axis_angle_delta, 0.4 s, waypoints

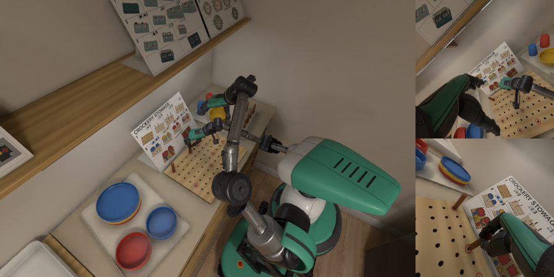R 649 -78 983, 23 11 -97, 72 65 25, 5, tips 14 42 122, 22 58 127, 0 65 128, -10 40 66, -22 39 60. L 485 -58 1326, 0 0 -100, -100 0 0, 96, tips 15 12 123, 21 -106 124, 4 -106 125, -13 -107 122, -28 -104 102. Base. Camera 190 495 1895, 34 -56 -75, -83 -55 4

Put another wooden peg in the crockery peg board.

right position: 0.0 0.0 -1.4; gripper: 0.0; thumb: -0.1 0.9 -0.3; index: 0.0 -0.1 0.0; middle: 0.2 -1.1 -0.4; ring: 0.1 -0.1 0.0; little: 0.0 0.0 -0.1
left position: -0.1 0.0 0.1; rotation: -0.93 -0.34 0.13 0.2
base: 0.0 0.0 0.0
